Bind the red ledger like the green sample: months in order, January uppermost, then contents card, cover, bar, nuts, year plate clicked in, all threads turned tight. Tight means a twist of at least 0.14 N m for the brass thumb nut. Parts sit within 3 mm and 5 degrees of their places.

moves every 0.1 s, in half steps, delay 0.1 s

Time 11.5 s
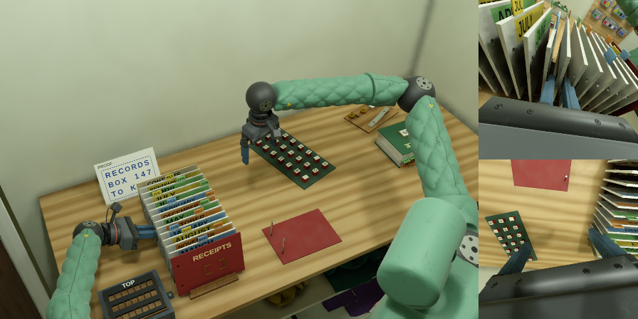C544 R516779546500600500427500432110e639743572 L440821503588533534542479412015e418756368

hold
L503498499500500500485
hold
hold
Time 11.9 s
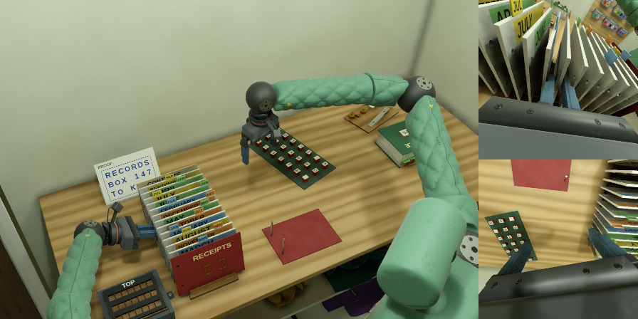C544 R516779546500600500427500432110e639743572 L440821503588533534542479412007e418756368

hold
hold
hold
R508512486500520500494
R513530469500542500500
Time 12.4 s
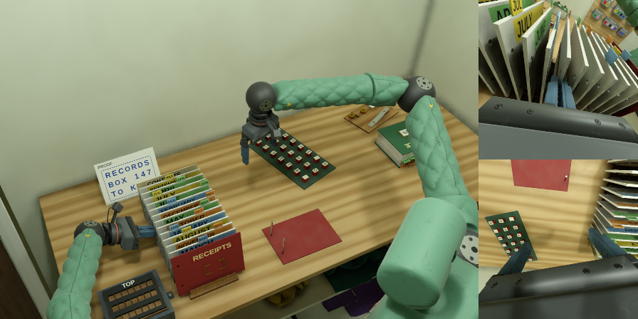C544 R517780545500600500423500436110e639744572 L440821503588533534542479412005e418756368

R521550450500566500500
R526562439500584500500e503514503
R528568434500592500500e501512503
R526568433499594502500e495516502
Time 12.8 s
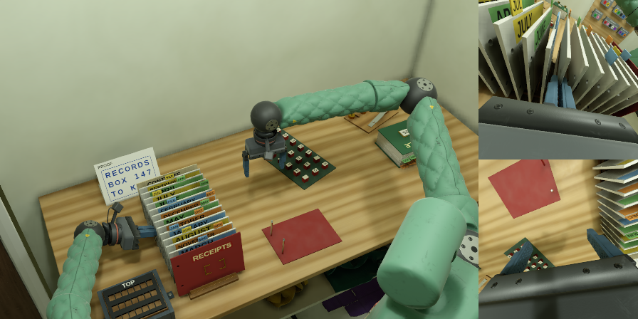C544 R521793533501600500401501487104e641745572 L440821503588533534542479412005e418756368

R526568435499592502500e492520503
R527568436500592500500e492514503
R528570434500596500500
R526568433500596500500
